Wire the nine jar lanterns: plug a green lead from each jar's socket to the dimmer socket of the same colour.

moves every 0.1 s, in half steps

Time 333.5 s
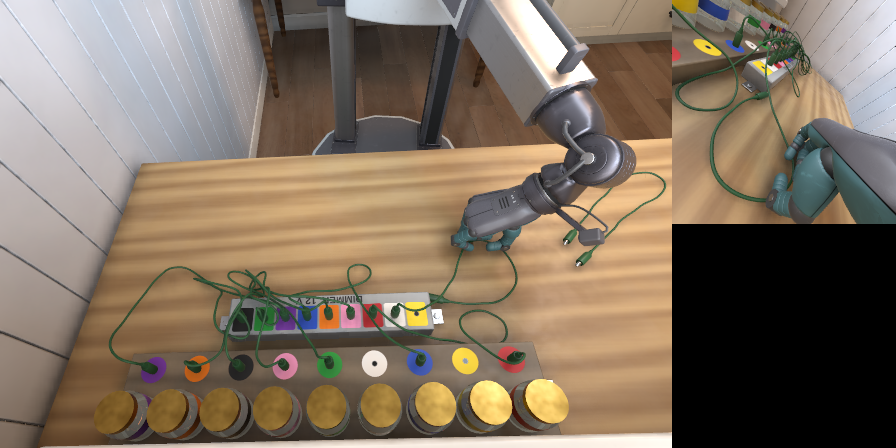C556 R556646334500600500400500501006t518530604i518566605m506536587r492531578l481532570e577591360

R495500550
R493502552i499501501
R493502552t500499500
R495502550
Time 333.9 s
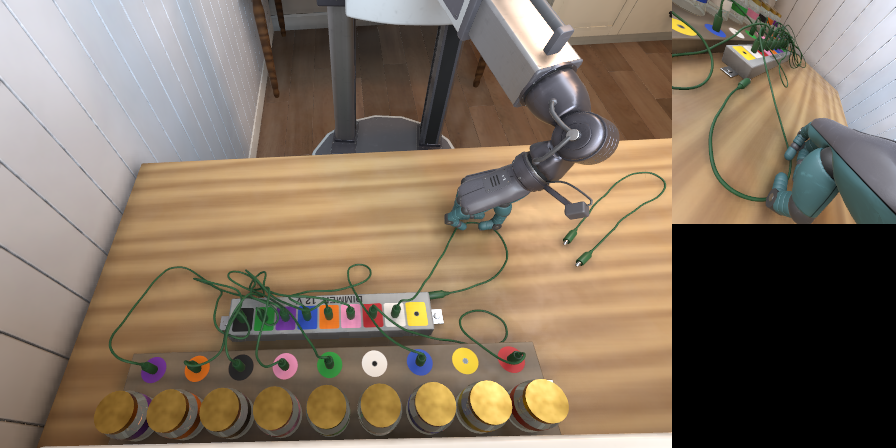C556 R555646344500600500400500501006t518530604i518566605m506536587r492531578l481532570e576591370

R496502551501502498500t500499500
R495502553
R495502553i499501501
R495502553
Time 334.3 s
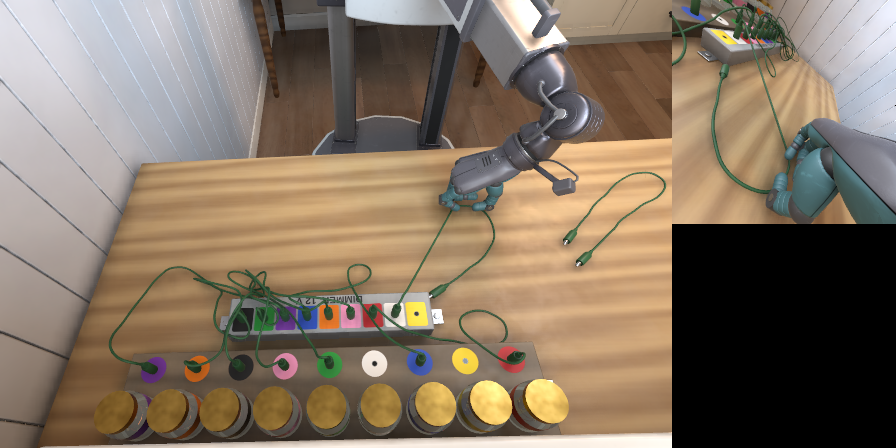C556 R554646355500600499400500501007t518530604i518567605m506536587r492531578l481532570e574590380

R496502554
R498502556
R498504558t500501500i499497499l501500500
R499504557t501506498i500490496m500499498r500499498l501500498
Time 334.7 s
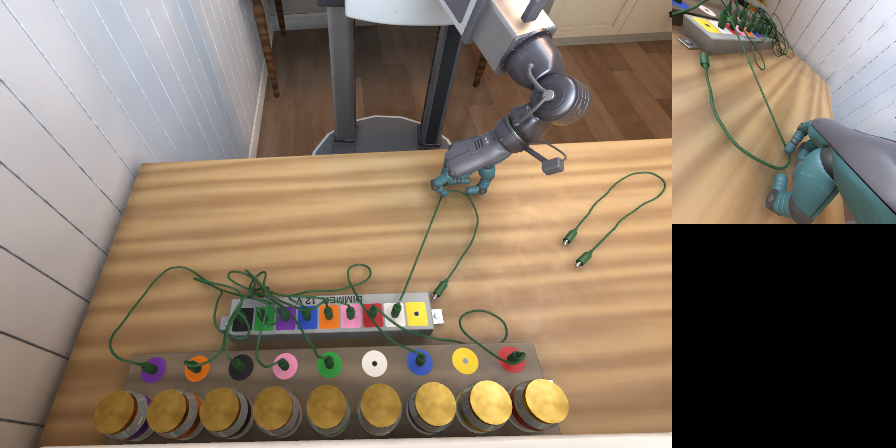C556 R553645364500600499400500500012t518530604i520578608m506536587r492531578l482532570e573589390

R502504541t501513495i500478491m500498496r500499496l502499496
R506502521t500499500i495500499m500500501r499500500l500500501
R508492509t501506497i496486495m500500499r500500499l501500500
R506478508t502513493i498474488m500499496r500499496l501500498
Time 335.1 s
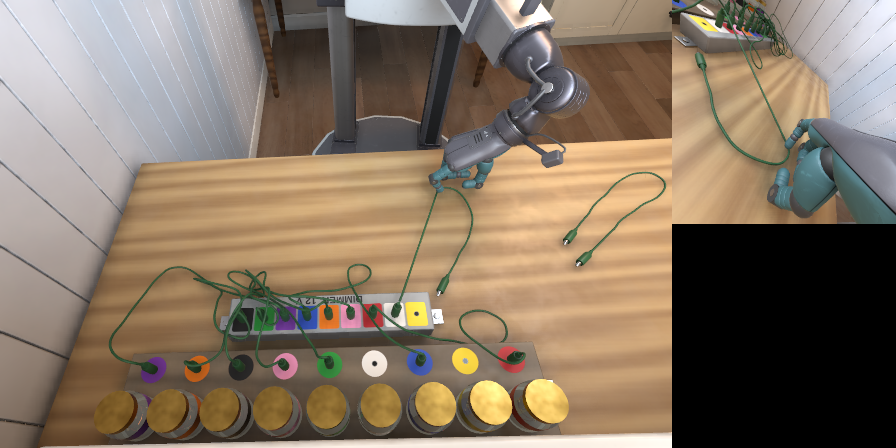C556 R553643366500600500400500499008t518537601i523583608m506536585r491531577l482532569e573588393

R504458508t503523487i500461480m500498496r500499496
R502448510t502517490i500467482m500498496r500499496l502499496
R505462512t498483508i496500501m500502505r500501504l500501504
Rt499491507i499495500m500500502r500501501l500501503
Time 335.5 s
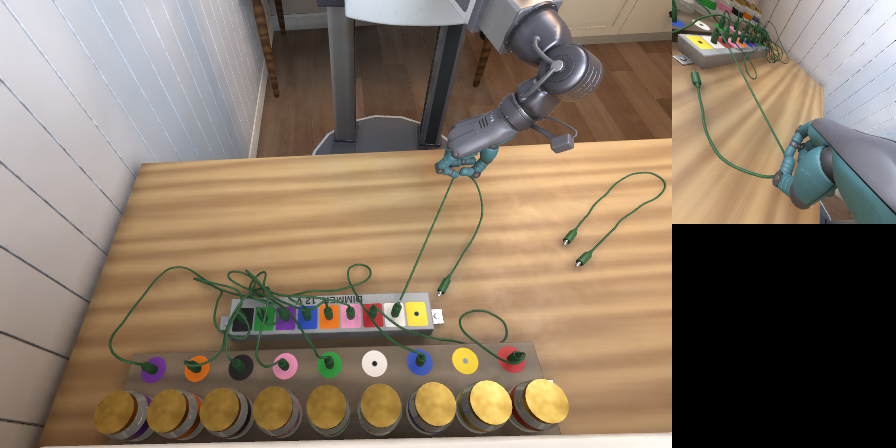C556 R553635365500600500400500500000t519545598i521568604m506535583r492530575l483531567e572581392

R508498515t500500503i500486494m501499497r500500497l500500499
Rt501509496i501478489m501498496r500499496l501499496
Rt499487503i498497500m500501503r500500502l500501502
Rt498483505i498503503m500501503r499501503
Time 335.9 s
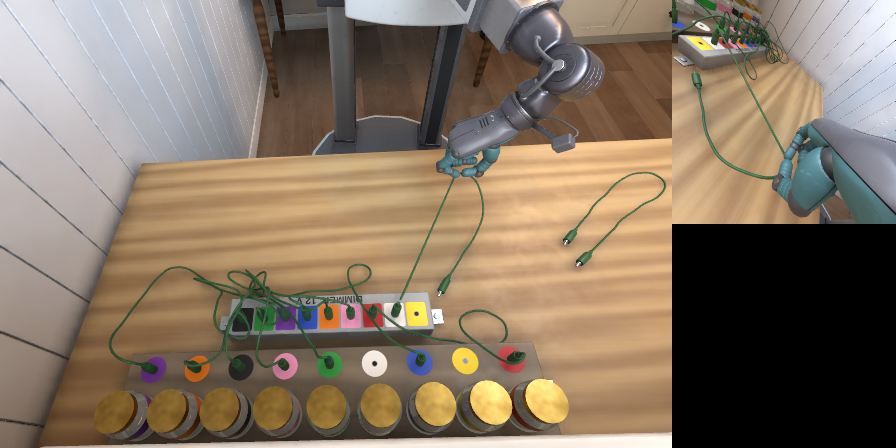C556 R553634365500600500400500500000t519541600i520567605m507535583r492530575l482531566e572580392

Ri497504504m499502505
Rr500501502
Ri497490498r500500501l500500502
R503502513i497487496
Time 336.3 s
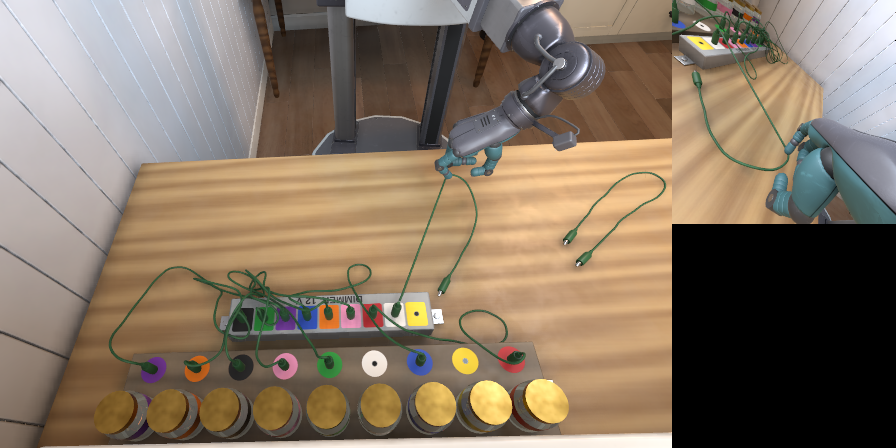C556 R553634365500600500400500500012t518529604i519577609m506536586r491532578l482532570e573581393

Ri498484494
Ri498482493
Ri499482493
Ri499482493
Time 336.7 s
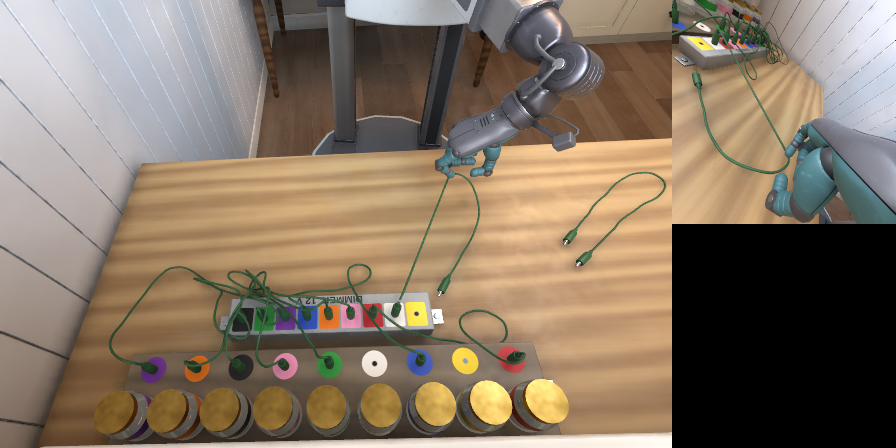C556 R553634365500600500400500499009t518529604i518571606m506536586r491531578l482532570e572581393

Ri500484493
Ri500485493
Ri501486494
hold
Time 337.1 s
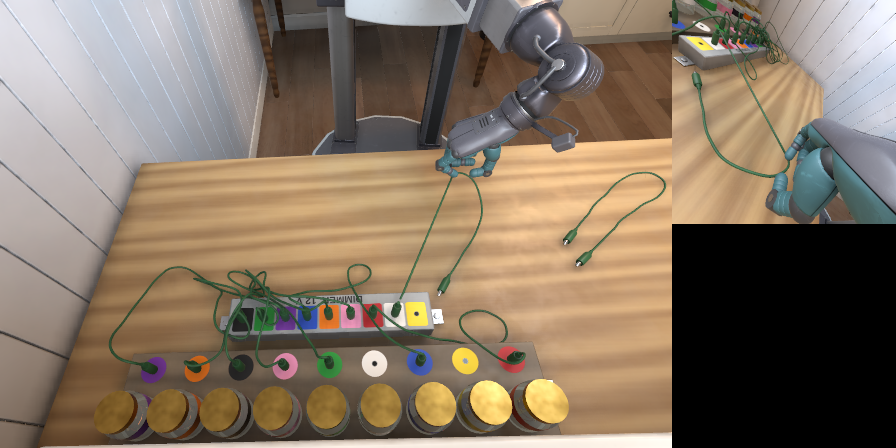C556 R553634365500600500400500500006t518530604i518565604m506536586r491531578l482532570e572580392

hold
Ri500490496
Ri500490497
Ri500491497
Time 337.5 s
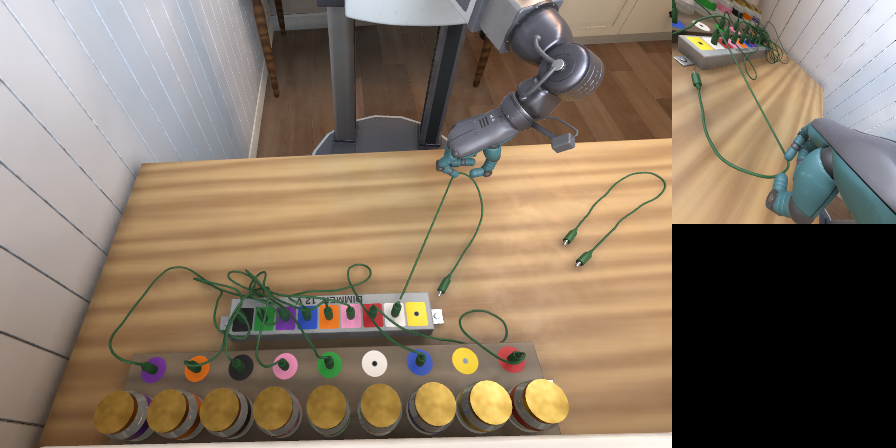C556 R553634365500600500400500500006t517530604i518564604m506536586r491531578l482532570e572580392

R505502512i500491497
R499502504i500491497
R494502495
R490502484i499492497
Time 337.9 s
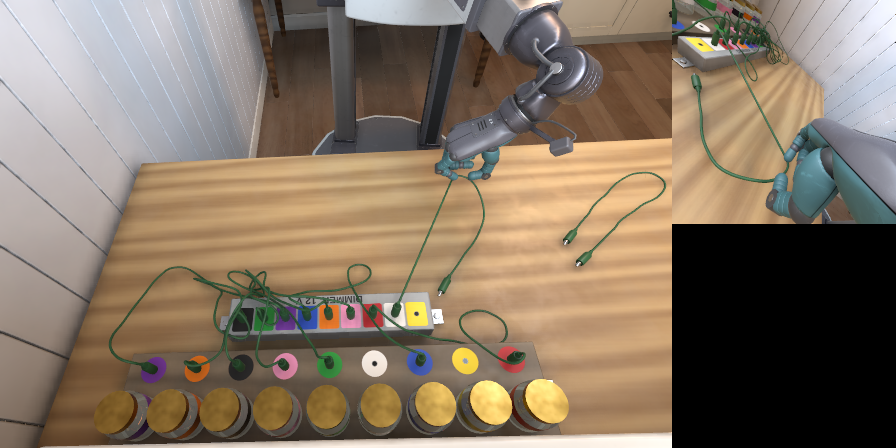C556 R551635363500600500400500500004t517529604i518561604m506536586r491531578l482532570e571581390

R485502474i499494498
R483500470i498497499
R482500472i497500500
R485500477i498507502
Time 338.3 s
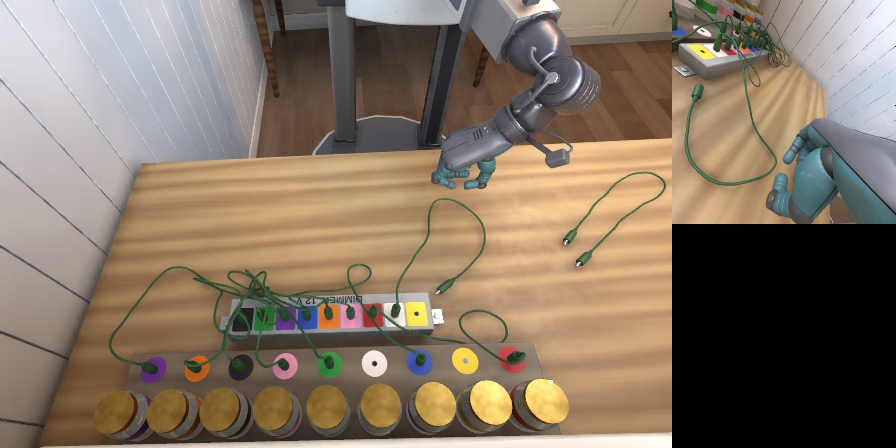C556 R548635358500600500400500501003t517529604i519558603m506536586r491531578l482532570e569581385

R490500484i498508502
Ri499506502
hold
Ri500501500
Ri500501500
hold
Rt500499500
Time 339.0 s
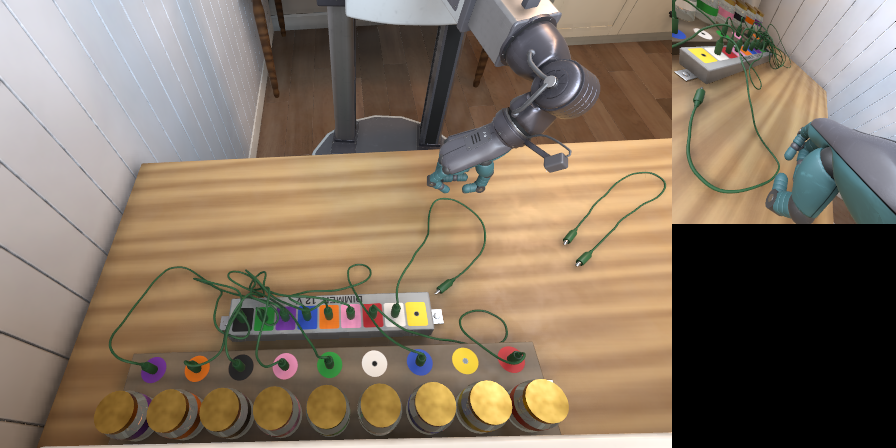C556 R547635356500600500400500502007t518529604i518566605m506536586r491531578l482532570e568581383

R496500499t499496500i499504500
R493498496t499493501i499508501
R490494497t499491502i499510500
R488492495t499489503i498511502
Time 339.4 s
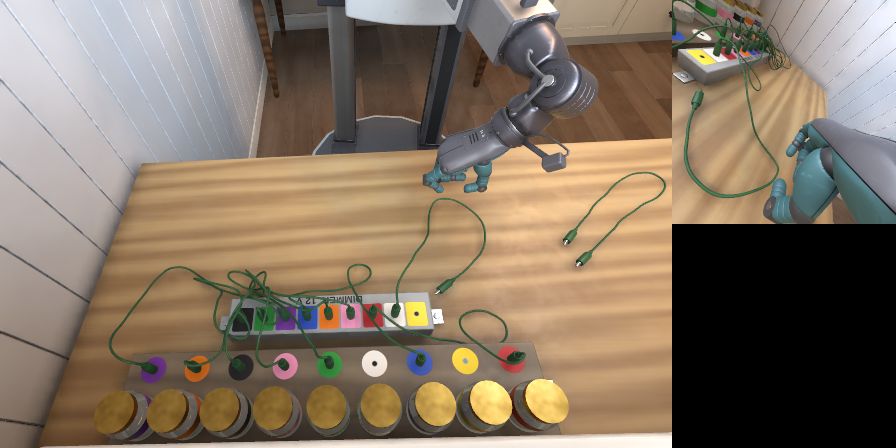C556 R546634356500600500400500502019t517522605i517574605m506536586r491531578l482532570e567581383

R485492496t498488507i498511507
R484492494i498509508
R481490495t499494505
R478490492t500497503
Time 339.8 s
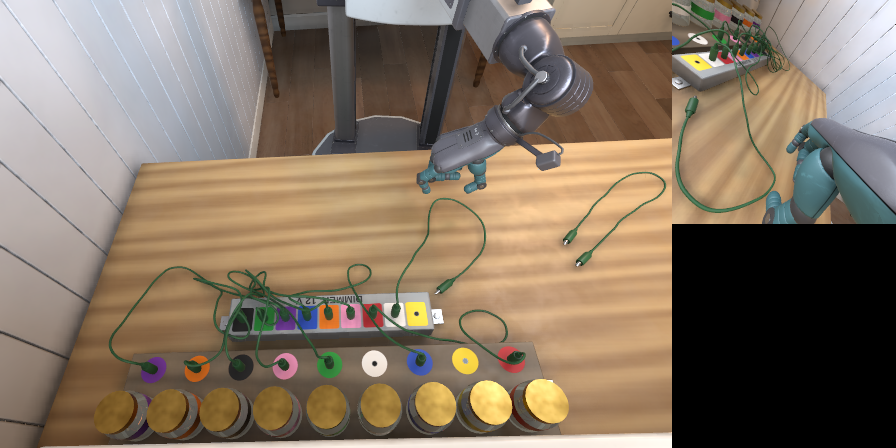C556 R543632355500600500400500502035t515511612i515585613m506536586r491531578l482532570e565579382

R474492491
R471492491
R475492492
R477492494
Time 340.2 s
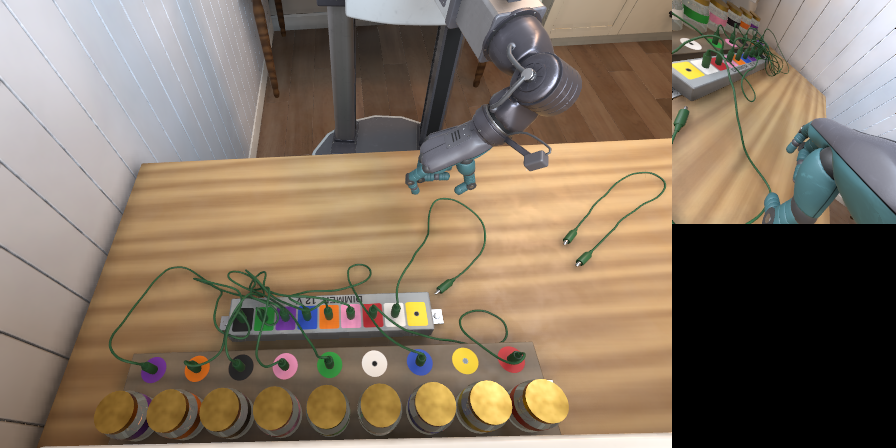C556 R538630353501600500400501502036t515510613i515585614m506536586r491531578l482532570e561577381

R485496496
R493498496
hold
hold
R504496483499508502500t499501499i500499499
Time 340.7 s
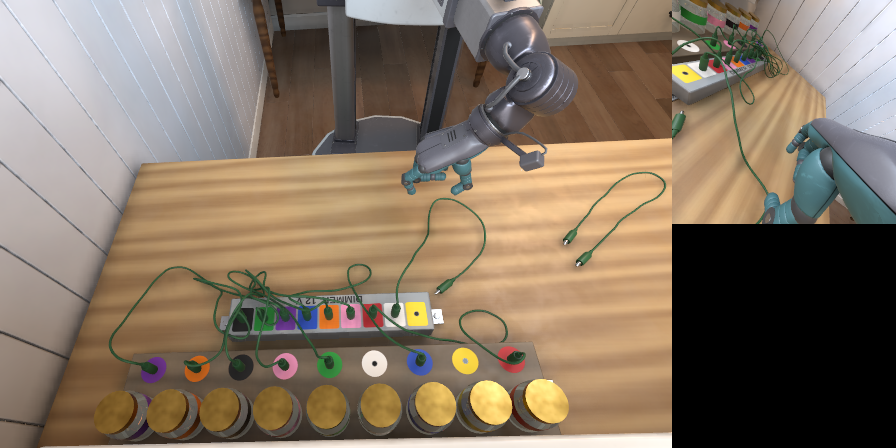C556 R537630353500600500400500502036t515510613i515585614m506536586r491531578l482532570e559577380

R508492465495516503500t500504494i501496494
R512494455492524504500t501508493i501493492
R513498453491532505500t502510493i502490493
R514502452491536505500t502511495i502490496
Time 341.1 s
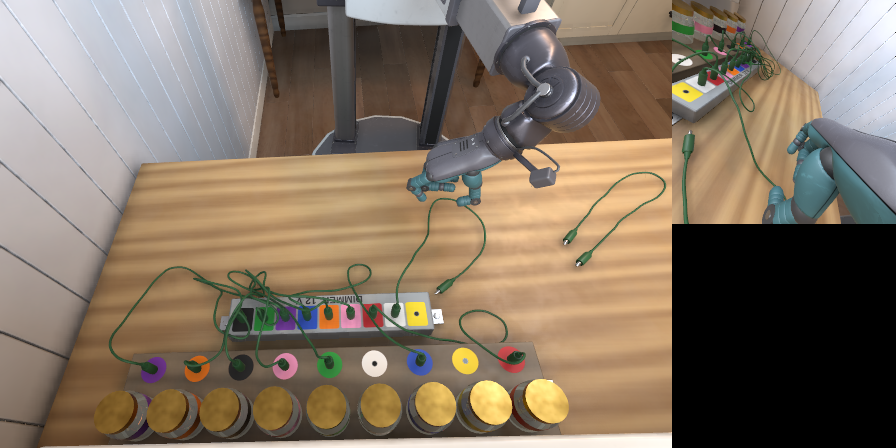C556 R539629345497600495402498518025t516517607i516578606m506536586r491531578l482532570e563577370

R513506451489536504500t501510497i501490499
R511506452489536504500t501504499i501495500
R511506452489536507500t500503500i500495500
R513508451489536507500t500502500i500496500
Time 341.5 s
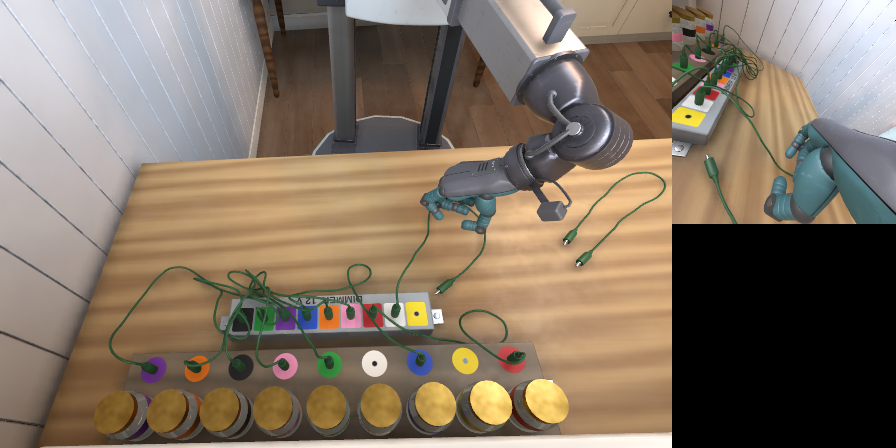C556 R542630334491599489410497544012t517526604i518569605m506536586r491531578l482532570e568579355

R511508452489534504500
R511508452489534504500t500503500
R511510452491536505500t500503498i501494497m500500499r500500498l501500500
R512514455491536505500t500499500i500500499m500500501r500500499l501500501
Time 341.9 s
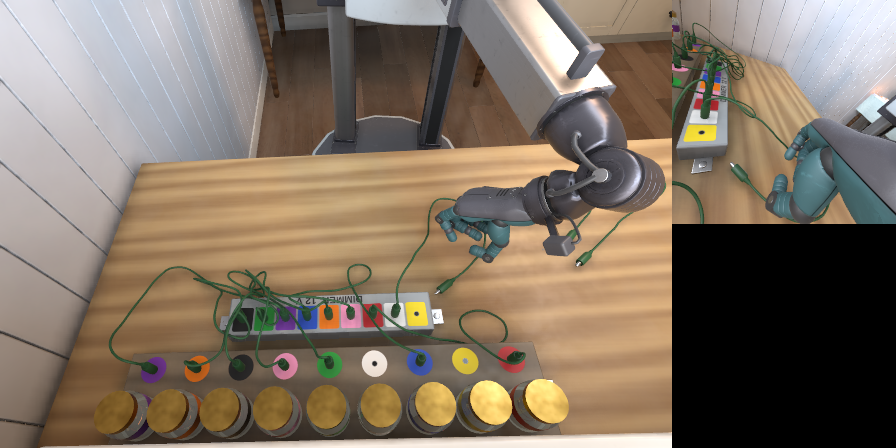C556 R544631324483597485425497566007t517529604i518565605m506536586r491531578l482532570e571582340

R509516458491532505500t500500499i500499499
R507518467492524504500t500500501i499503501
R506520474493516502500i500501501
R502514486497508500500
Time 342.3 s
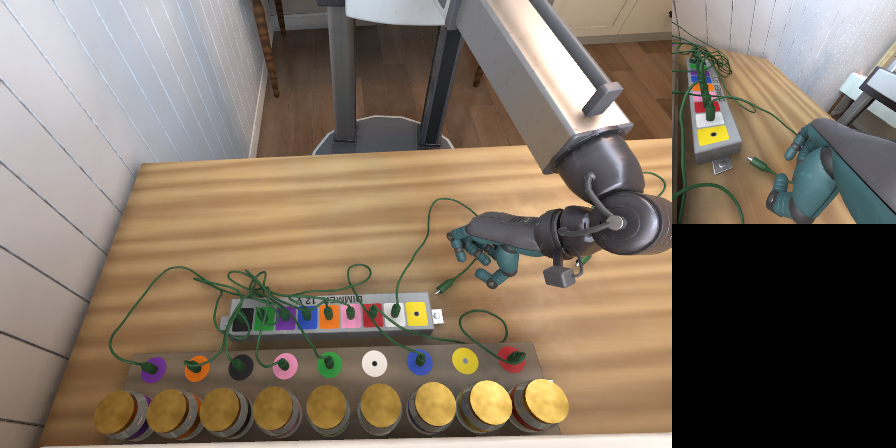C556 R546635317477596483439500579007t517529604i518566605m506536587r491532578l482532570e573586330

R499504494
hold
hold
hold
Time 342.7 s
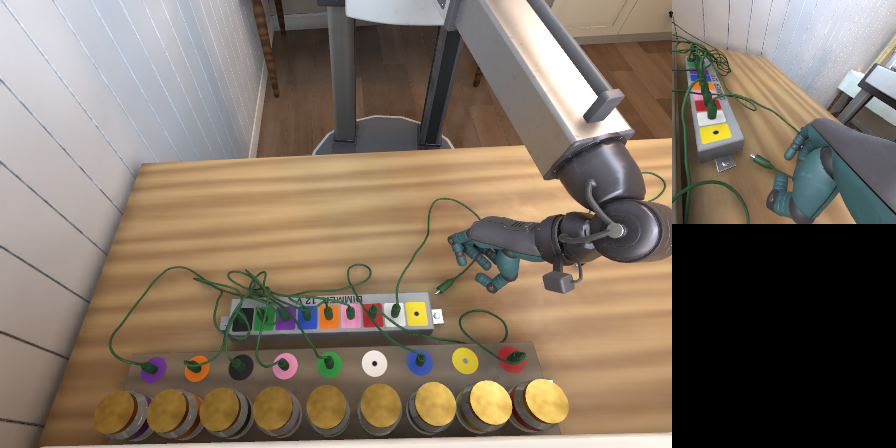C556 R546636316477596483439500580006t517530604i518566605m506536587r491532578l482532570e573586329

R488506498
R480514496500502500500
R473520495
R474522497497502500500
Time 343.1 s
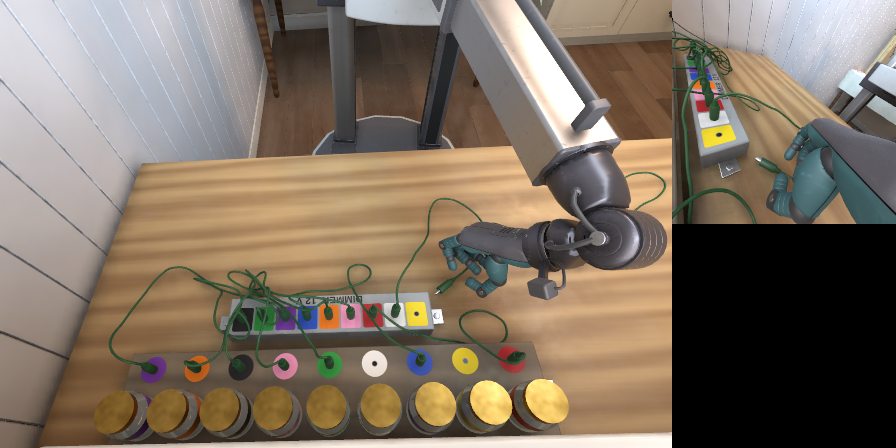C556 R542639315477596483440500580006t517530604i518566605m506536587r491532578l482532570e570588328

R477526496
R481526497500502500500
R488524498
R493520499
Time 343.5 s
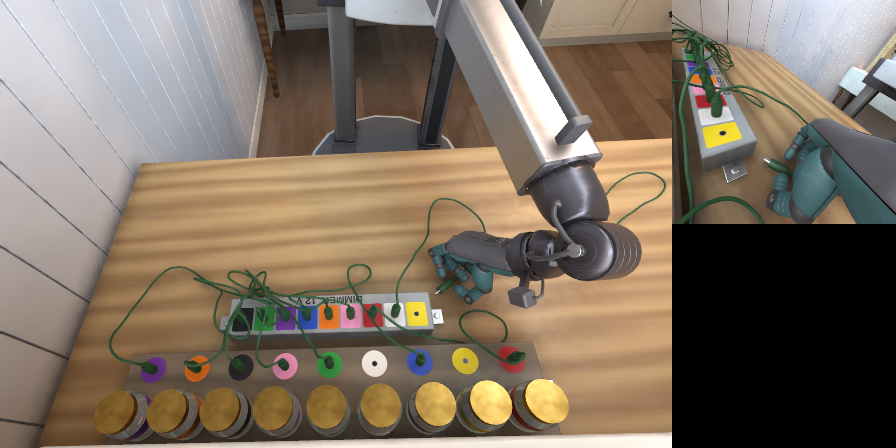C556 R539644315476596483441500581006t517530604i518566605m506536587r491532578l482532570e567593327

R496516499
R497512500
hold
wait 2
Rt500504500i500497500
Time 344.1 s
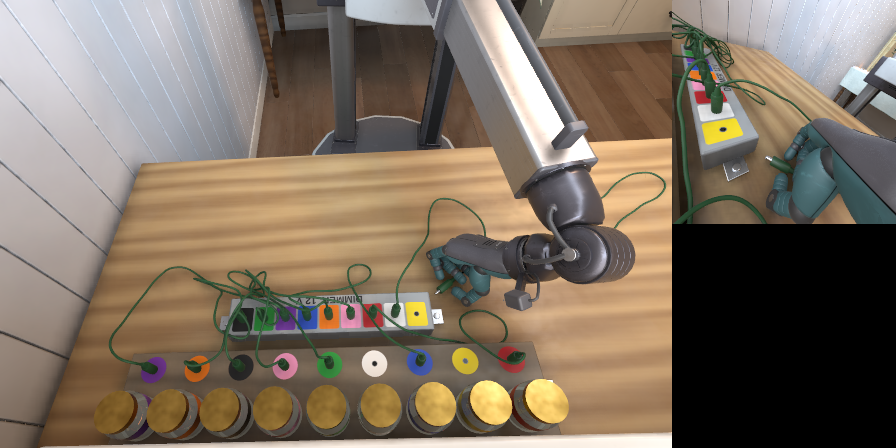C556 R539646315476596483441500581006t517530604i518565605m506536587r491532578l482532570e566595327

Rt500505500i500496500
Ri500496500
Rt500503500i500495499
Ri501495499
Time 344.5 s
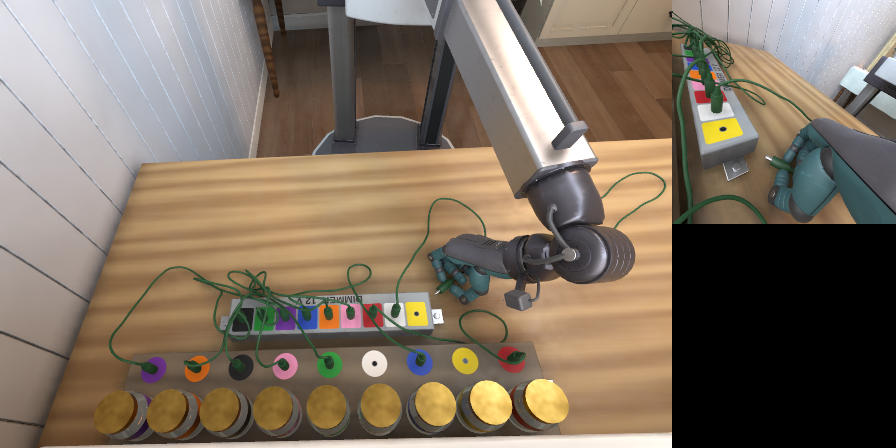C556 R539646315476596482441500581000t518534604i519560604m506536587r491532578l482532570e566595327

Rt500502500i501495499
Rt500500499i500498499m500500499
Rt500506496i501493495m500499497r500499496l501500498
Rt501512493i502488492m501498496l501499496
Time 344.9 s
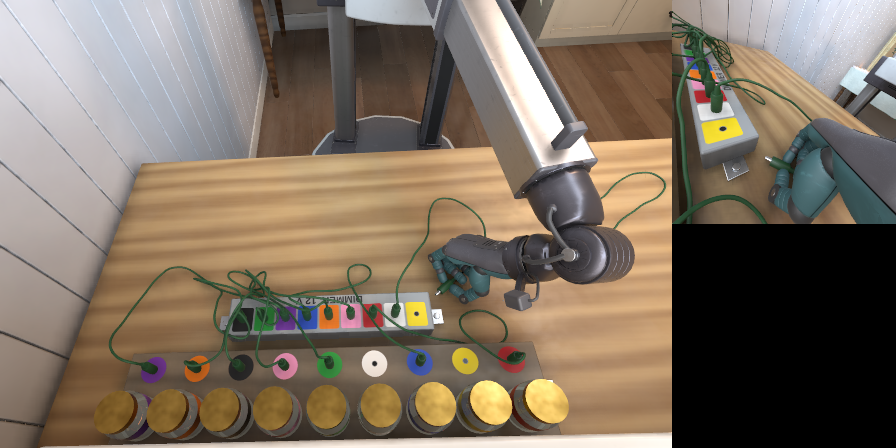C556 R539646315476596483441500581000t518535603i519558603m506535585r491531577l482532569e566595327

Rt502514493i503487491m501498496r500499496l502499496
Rt501511495i501489494m500498496r500499496l502499496
Rt501512494i499489494m500498496r500499496l502500496
Rt502514492i501488493m500499496r500499496l501499496
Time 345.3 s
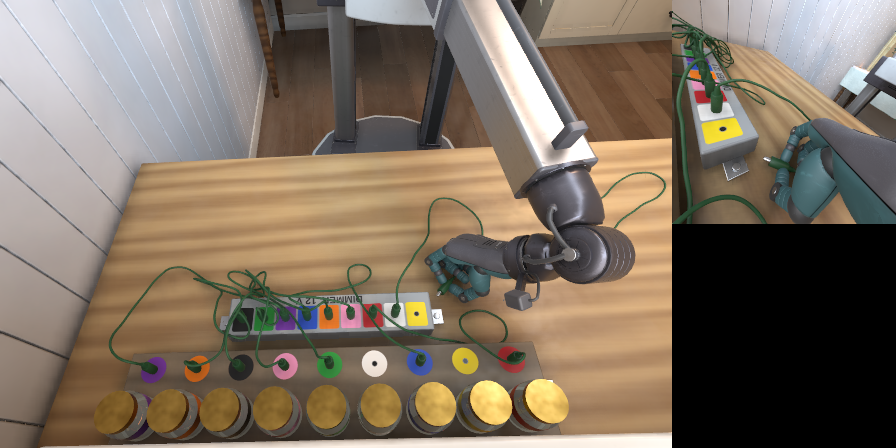C556 R539646315476596482441500581000t518536604i523557603m507533580r492530573l484531564e566595327

R498502499t502515490i499487491m500499496r500499496l501499496
Rm500499496r500499496l500500496
Rm500499496r500499496
Rm500499496r500499496
Ri502487492m500500496r500500496l500501498
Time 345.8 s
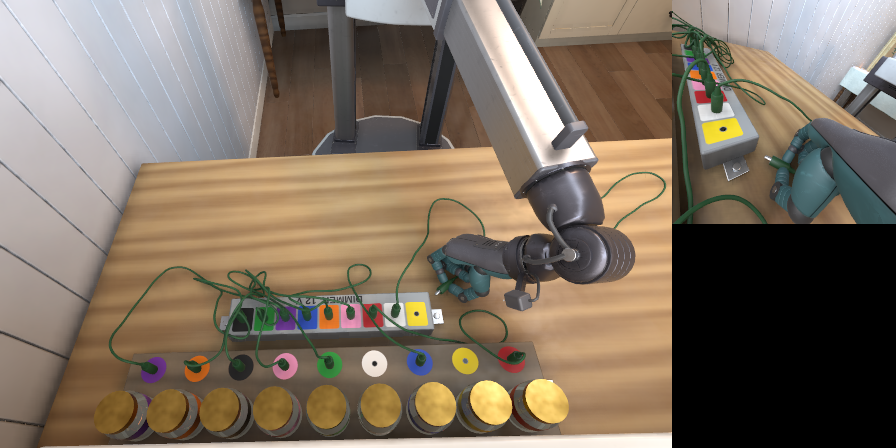C556 R539646315476596483441500581000t518537604i520557603m507532575r492529568l483530559e566595327

Rr500500496
hold
Rm500500497r500500496
hold
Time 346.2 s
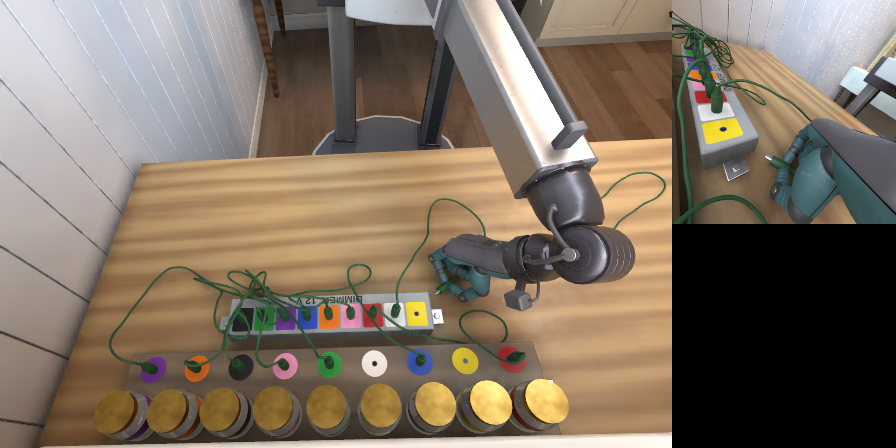C556 R539646315476596483441500581000t518537604i519557603m507532572r492529565l483531557e566595327

R497490497500496500500
R491468495501490498500
R485456493504482495500t502513490i503489493m500501499
R482462493506472492500t501508494i501493497l501500500
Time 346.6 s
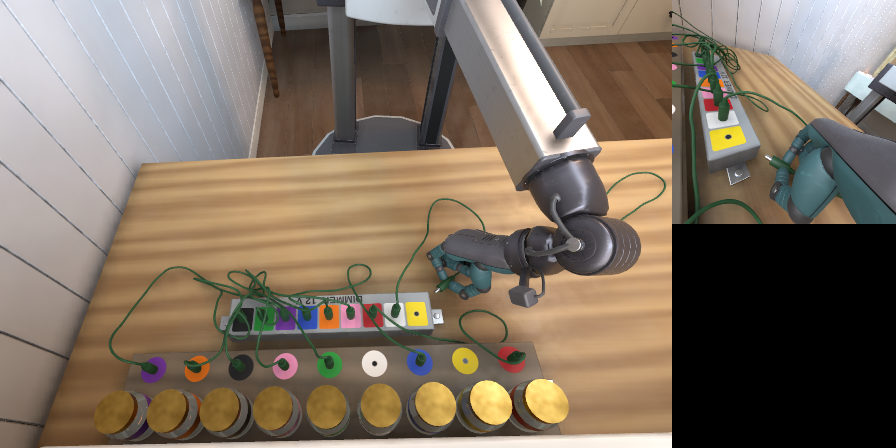C556 R538641314479596482435500576000t518537604i519557603m507532570r492529564l483531556e565590328

R482474493506464492500t501506495i501495498
R484480494508462494500
R485482493508462494500i501493496
R485484493508462494500
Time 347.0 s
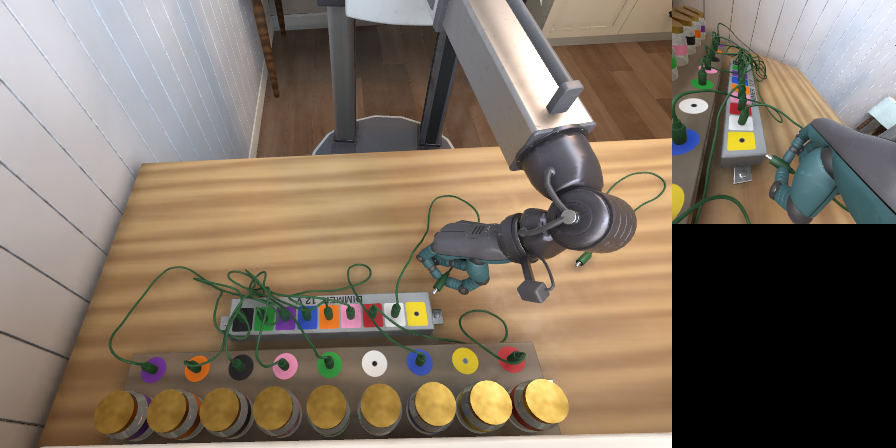C556 R535636313489598484418500557000t519537604i519559605m507533570r492529564l483531556e562585333

R484484494509462495500
R485486496511462496500
R485486493511462496500
R485486493511462496500
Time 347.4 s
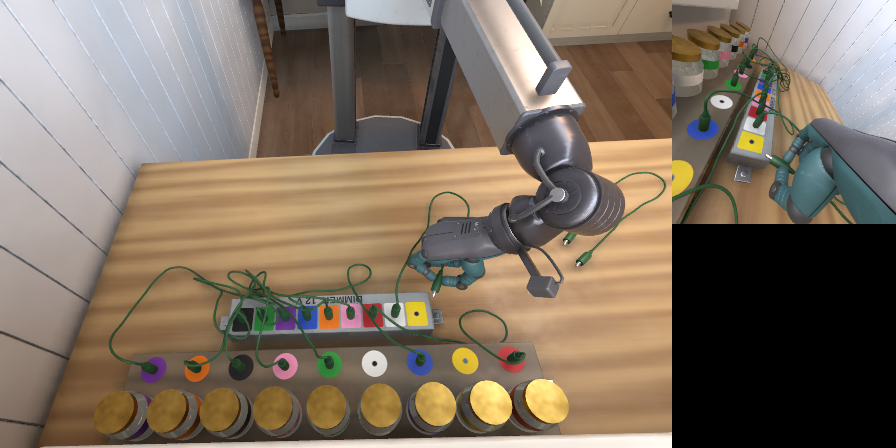C556 R533633312496599490405500531000t519537603i519559605m507533570r492529564l483531556e559581336

R485486493510462498500
R482486493510462498500
R482486493510464498500
R484486492511462499500
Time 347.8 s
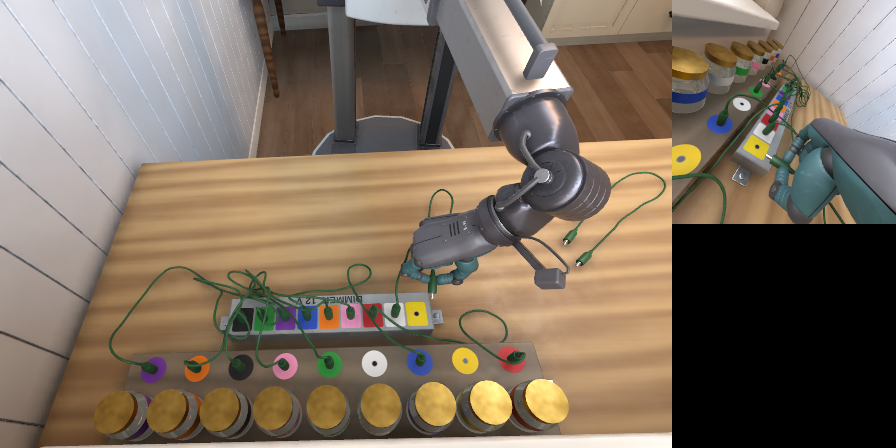C556 R529630311500600497400500504000t519537603i519559605m507533570r492529564l483531556e555578339

R485486493512462502500
R484486492512462502500
R484486492509462502500
R484488492509462502500t499505496
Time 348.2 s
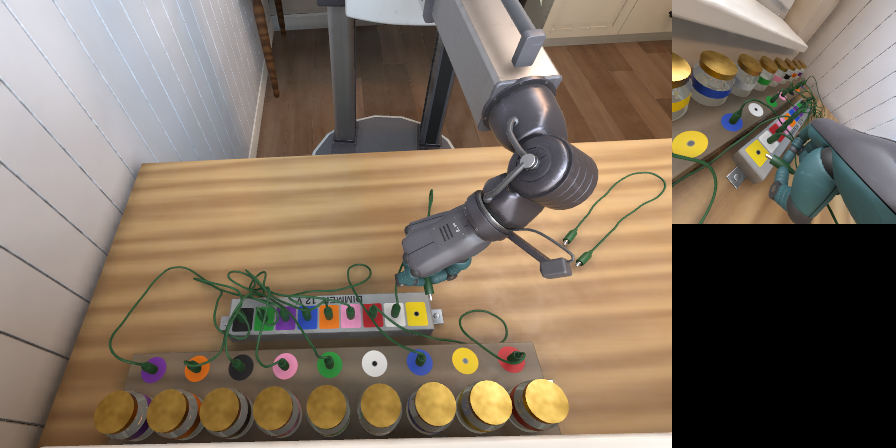C556 R527627309499600505403500476000t519537603i519559605m507533570r492529564l483531556e551575341

R482488493510462503500
R482488490512462505500t499507495i502491494l500500501
R484488492509462505500t500509494i502489493
R484488492508464506500t500510493i502488492
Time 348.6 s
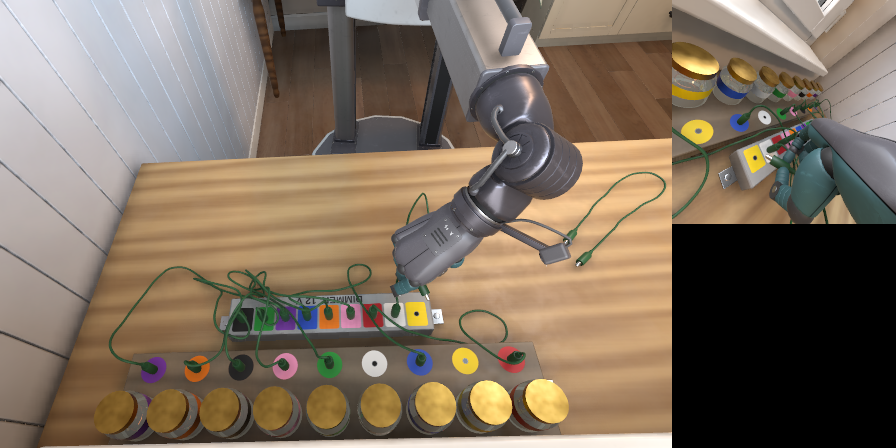C556 R523625308493599512413500450000t518537603i519558604m507533570r492529564l483531556e547573343

R484488492508462506500t501512492i503487491l501500501
R482488490509462508500t501513491i503485490
R484488492509462508500t502515490
R484488492506464508500
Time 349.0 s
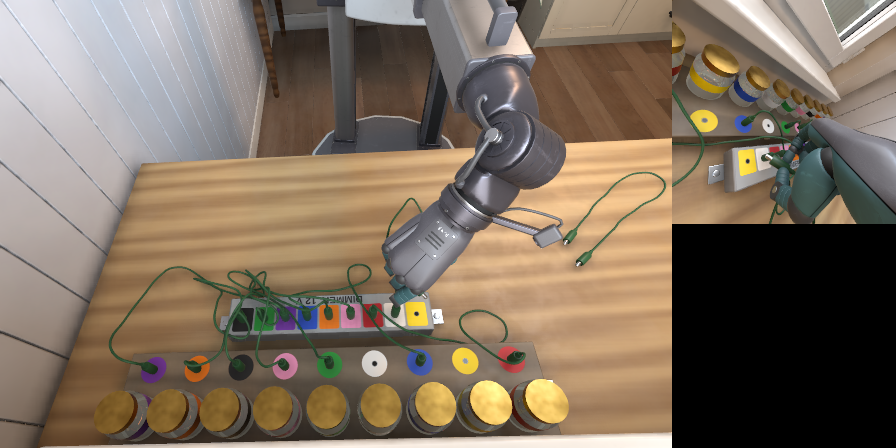C556 R519622306484597516430500428000t518537604i519557603m507533570r492529564l483531556e543571345

R484488492506462508500i503487492
R484488492505462509500
R486490491504470508500
hold
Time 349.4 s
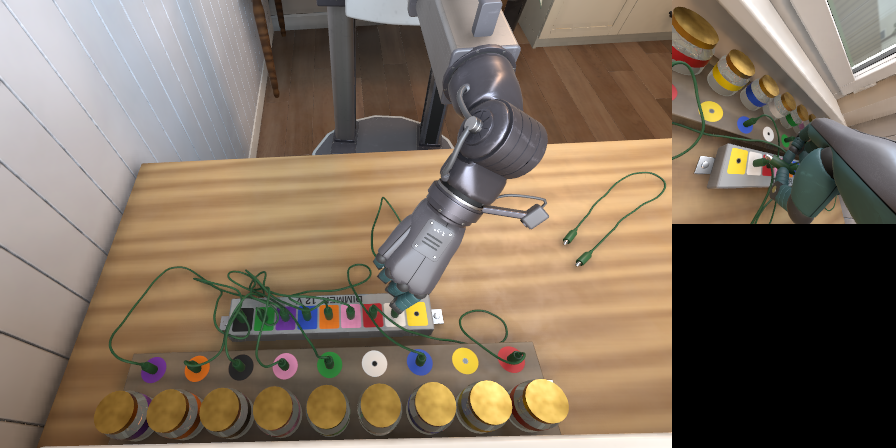C556 R516619304474595514451499413000t518537604i519557603m507533570r492529564l483531556e540570348

R497498497500496500500t501513491i502488493
Rt500508494i501493497
Rt500506495i500495498
Ri500494497
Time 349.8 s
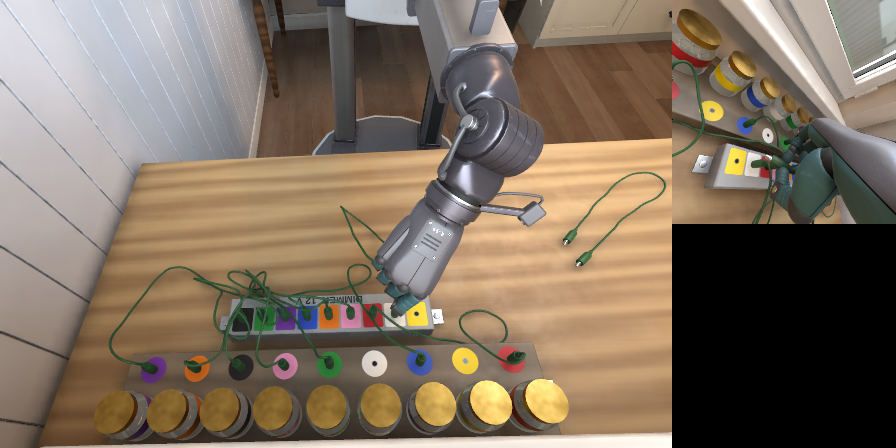C556 R516619304473595514452499412000t518537604i519558604m507533570r492529564l483531556e539570348

hold
hold
R494498498502490501500
R490492494502474507500
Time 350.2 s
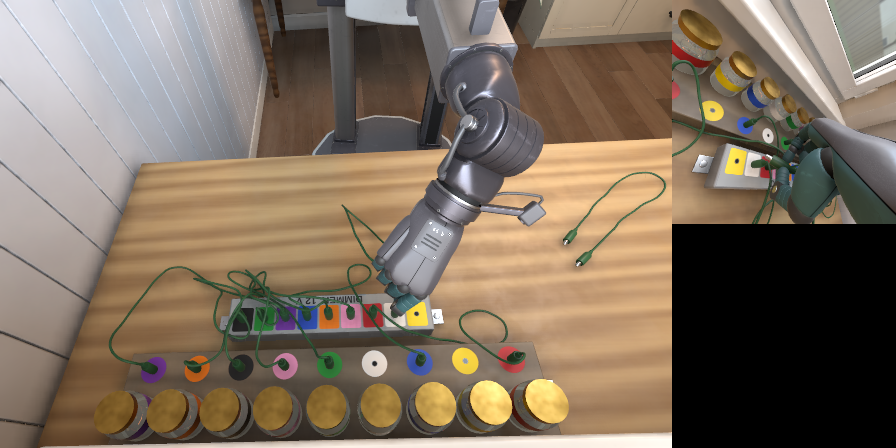C556 R516619304473595514454500411000t518537604i519559605m507533570r492529564l483531556e539570348

R485488490504464511500
R483488489504462511500t500507495i501492495
R483490489504462511500t501508494i502490494
R483490489501462511500t501510493i502489493
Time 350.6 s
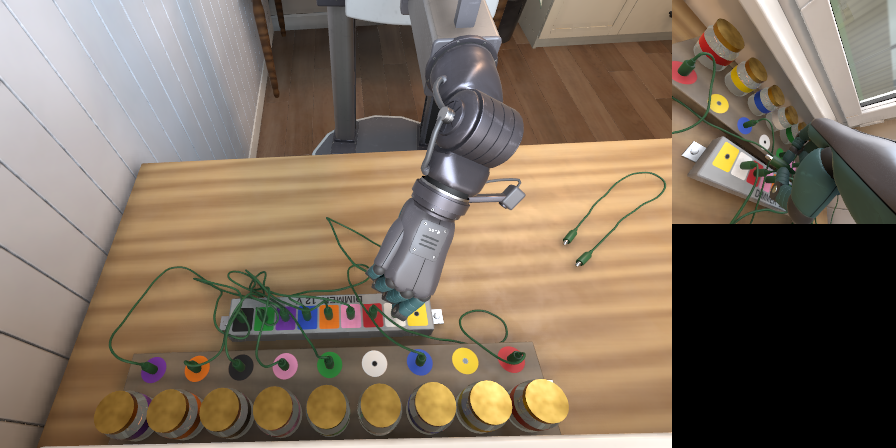C556 R512617302462592508480500402000t518537604i519558604m507533570r492529564l483531556e534569350

R486490488501462511500t501512492i502487492
R485490487499462510500t501513491i502486491
R485490487499462510500t502514490
R485490487498462512500
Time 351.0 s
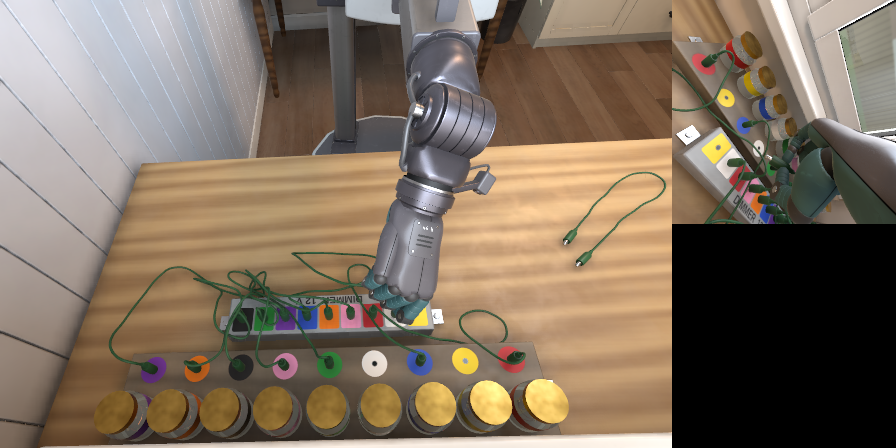C556 R509614299454589496507500400000t518537604i520558604m507533570r492529564l483531556e529568353

R485492487498462512500
R486492486497462510500
R487492484495462509500
R487492484494462510500
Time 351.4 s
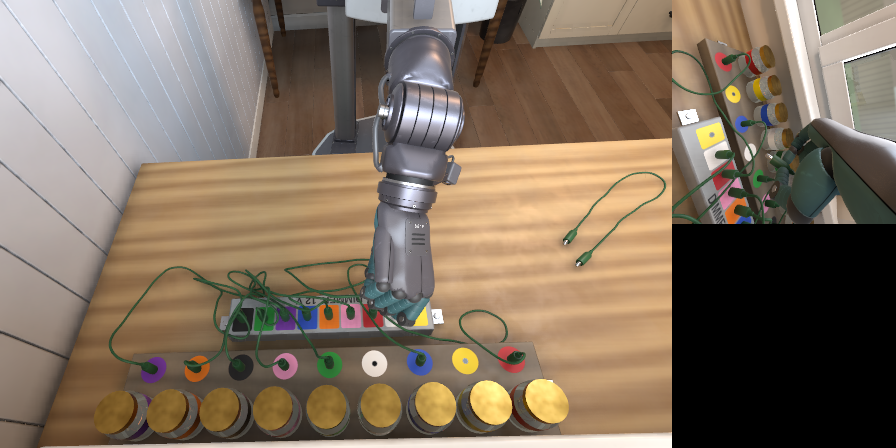C556 R506612295450584481535499406000t519537604i519558604m507533570r492529564l483531556e522568354

R490496484494462510500
R490498481494460510500
R493500481494462510500
R497502479492462509500
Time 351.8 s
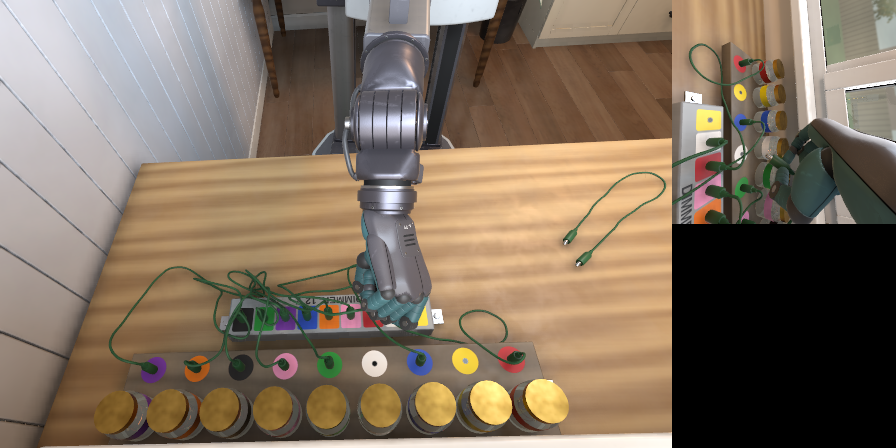C556 R505611291451579464559500419000t519537604i519558604m507533570r492529564l483531556e515569354

R498504480494462508500
R498506480492460506500
R498506480491460508500
R498508480489462507500
